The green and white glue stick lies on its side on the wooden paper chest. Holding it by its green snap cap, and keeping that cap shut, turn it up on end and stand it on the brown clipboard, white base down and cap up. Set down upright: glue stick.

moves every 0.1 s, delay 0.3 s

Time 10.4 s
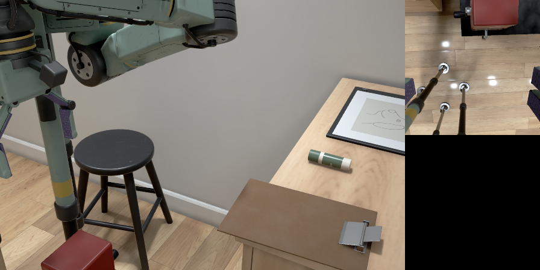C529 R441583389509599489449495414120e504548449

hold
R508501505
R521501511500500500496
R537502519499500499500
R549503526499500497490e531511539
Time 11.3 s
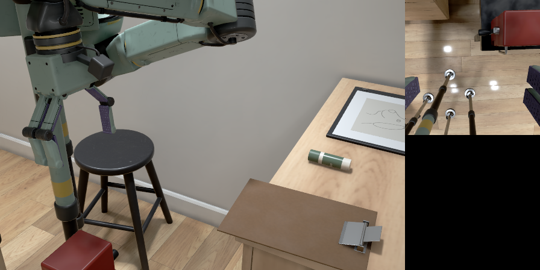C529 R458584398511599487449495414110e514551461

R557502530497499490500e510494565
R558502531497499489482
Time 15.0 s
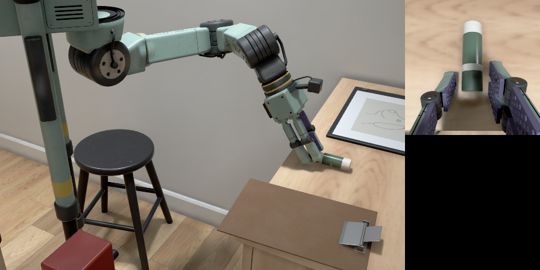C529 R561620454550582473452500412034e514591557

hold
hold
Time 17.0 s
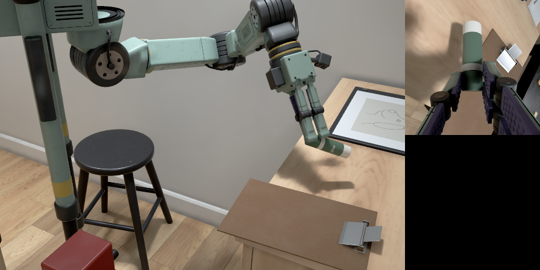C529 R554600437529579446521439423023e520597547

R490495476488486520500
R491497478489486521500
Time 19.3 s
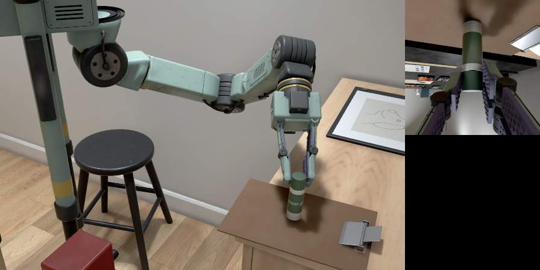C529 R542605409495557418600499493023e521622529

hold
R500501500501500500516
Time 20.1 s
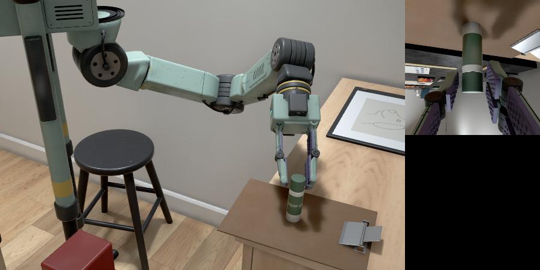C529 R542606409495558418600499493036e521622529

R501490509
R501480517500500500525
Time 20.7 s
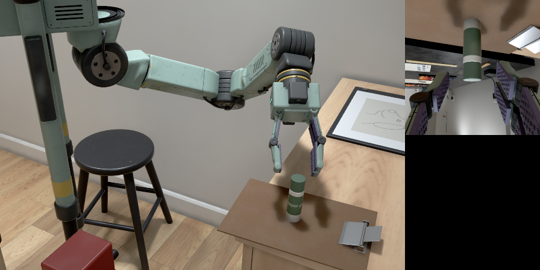C529 R542600414495558418600499493058e521620531

R502478519
R501487511
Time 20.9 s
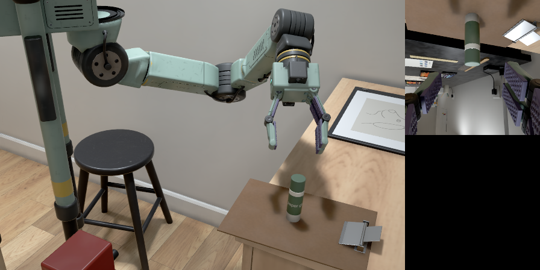C529 R543593421495558418600499493074e521616535

R500494505
hold
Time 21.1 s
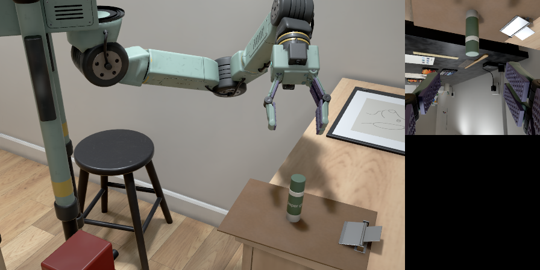C529 R543587426495558418600499493074e521613537

hold
hold
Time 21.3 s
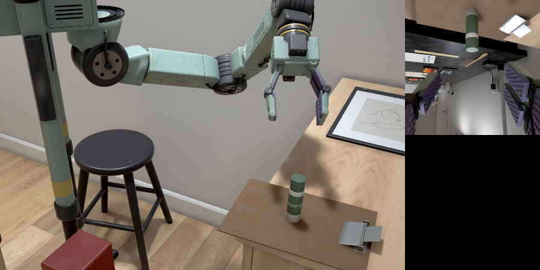C529 R543584428495558418600499493074e521611538

hold
hold
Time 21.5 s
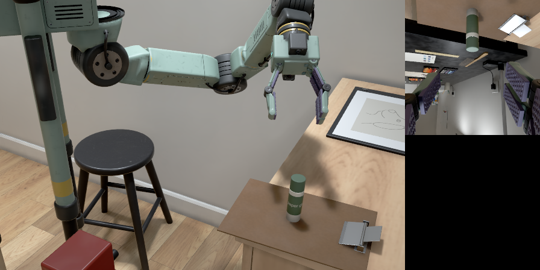C529 R543584428495558418600499493074e521611539

hold
hold
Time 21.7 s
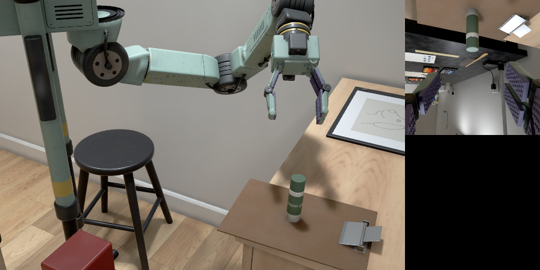C529 R543584428495558418600499493074e521611539

hold
hold
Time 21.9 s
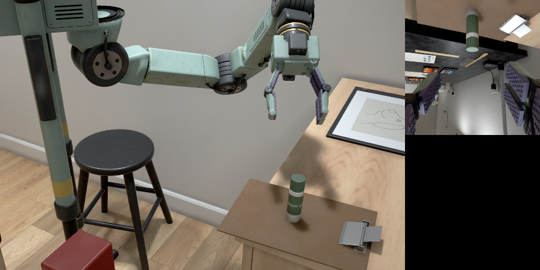C529 R543584428495558418600499493074e521611538

hold
hold
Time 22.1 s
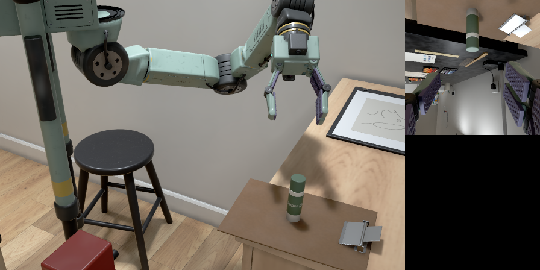C529 R543584428495558418600499493074e521611538

done
